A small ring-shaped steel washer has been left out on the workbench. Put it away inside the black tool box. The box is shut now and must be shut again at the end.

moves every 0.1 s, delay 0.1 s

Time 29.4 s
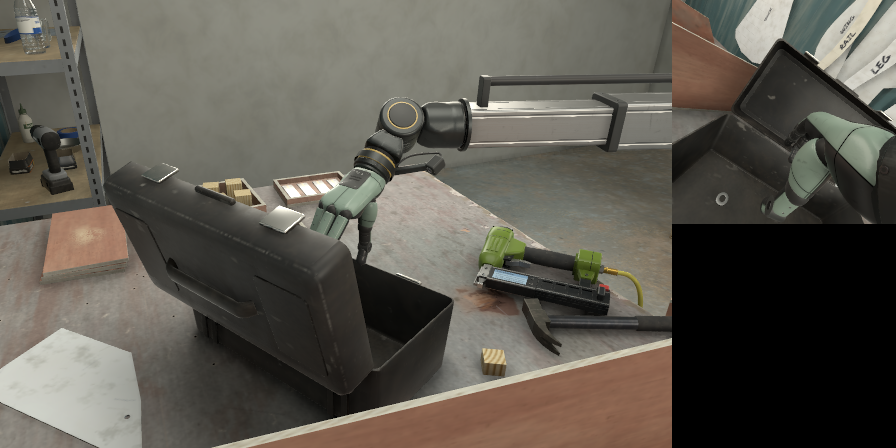C525 R502591426483596478440473425078t517496624i518600625m504579623r488564617e550550463

Rr501517498
Rr501507498
R500497501t500501500i500498500m500498500r500503498
R497490498498502502500t500504501i500495501m500495500r500497499
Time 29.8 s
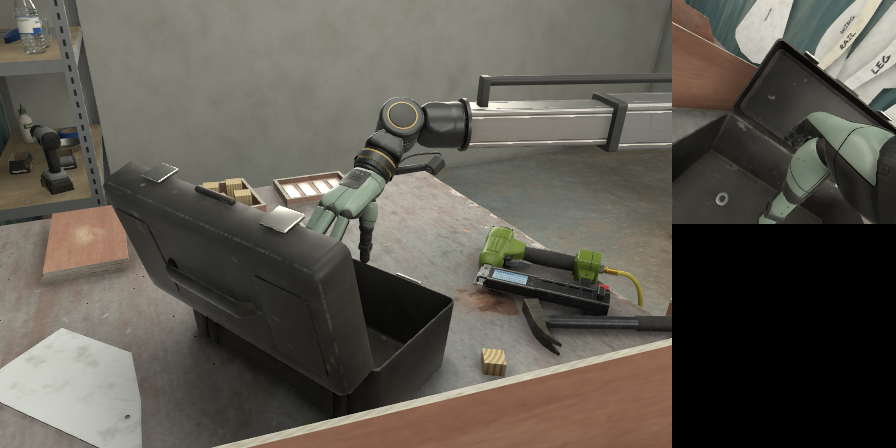C525 R502591426483596478440473425096t515488623i521605624m504605625r488604622e550550463

R493481494496505505500t500505501i500495501m500495500r500495500
R488468488492508509500t500505501m500496500r500496500
R483456483489510512500
R479448479487512515500i500504498
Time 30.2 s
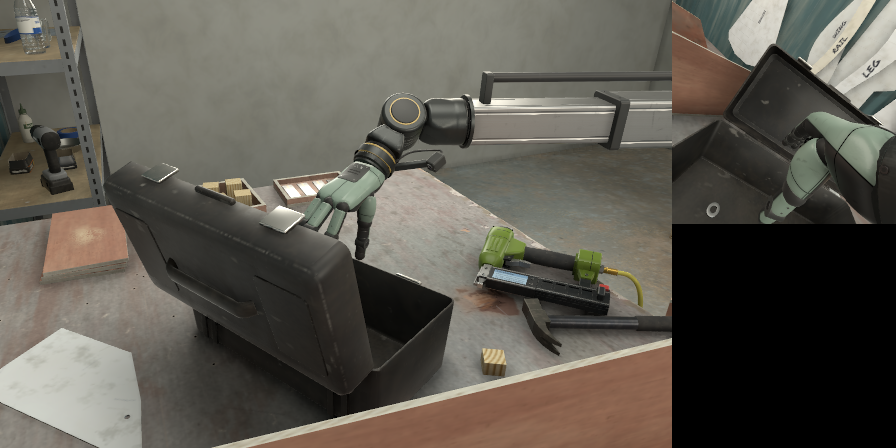C525 R500586424478595476438467428090t515493624i521596627m504600625r488600621e550548461

R477444478487513516500i500504498
R476443477486514517500i500504498
R475443476486514517500t500502500i500508498m500499500
R474447473486514516500t500509501i500504499m500497500
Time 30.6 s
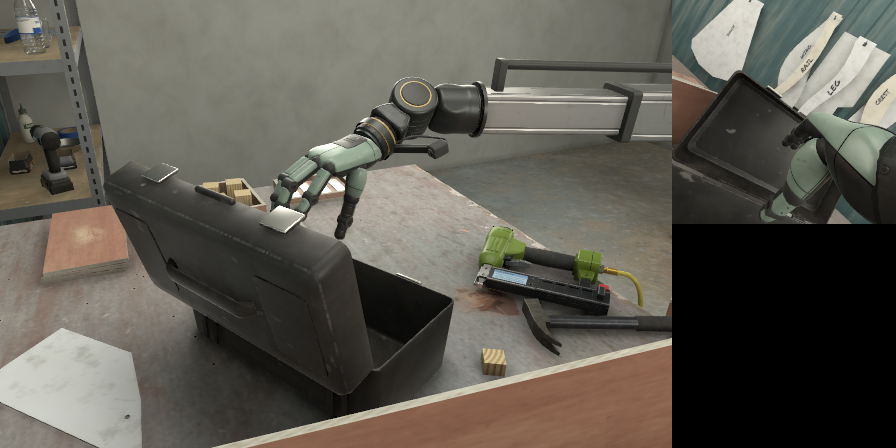C525 R492569417459585467437448443087t515495624i521595627m504599625r488599621e553541455

R472455469487513515500t499500500i500505498m500500501
R470476466490509511500i500499499m500501500
R469496465494506507500i500500499
R474511471i500499500
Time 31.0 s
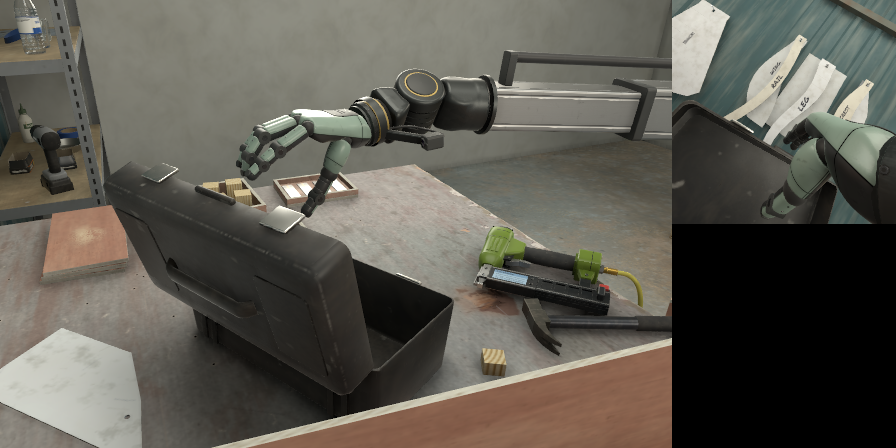C525 R482554407442572463439431460087t515497625i521600626m504598626r488599621e551538444

R482517479t500499500
R491517488
R497516496
R500513500
